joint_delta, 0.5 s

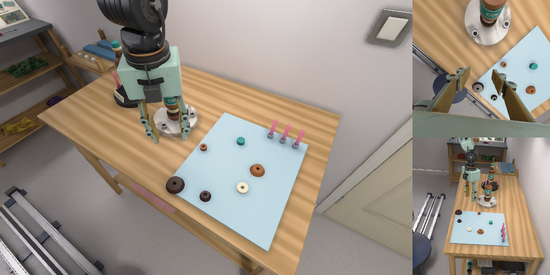R joints -1 32 127 1 21 143, 628 17 129, 1 1 -100, 61 -79 0, 70. Torso joints 151. Camera 365 -294 567, 53 36 -76, 53 -85 -3

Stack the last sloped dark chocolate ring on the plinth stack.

R560523599481385458500
